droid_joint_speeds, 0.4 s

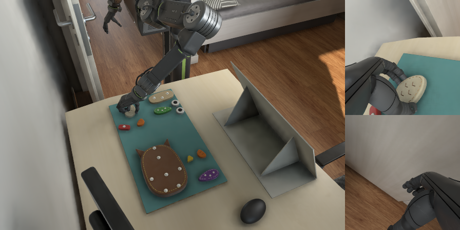R joints 82 128 -132 131 51 -31 19, 160 -427 688, -28 2 -96, 96 -1 -28, 81, tips 13 -10 103, 18 89 104, 3 90 105, -11 90 102, -24 88 86. L joints 35 118 -86 130 -42 5 111, 263 405 764, 1 1 -100, -88 47 0, 41, tips 13 -13 104, 20 -67 105, 5 -67 105, -8 -34 53, -18 -33 48. Torso joints 612. Base. Camera 371 1176 1571, -25 -63 -74, -93 36 0

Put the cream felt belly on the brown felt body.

[0.00, 0.00, 0.00, 0.00, 0.00, 0.00, 0.00, 0.00, 0.000, 0.000, 0.000, 0.000, 0.000, 0.000, 0.000, 0.000, 0.000, 0.000, 0.000, 0.000, 0.000, 0.000, 0.000, 0.01, 0.13, 0.10, 0.06, 0.02, 0.10, 0.05, 0.71, 0.002, -0.002, -0.001, -0.001, 0.003, 0.001, 0.000, 0.006, -0.003, 0.000, 0.000, -0.007, -0.001, 0.000, -0.006, 0.000, 0.000, 0.000, 0.000]
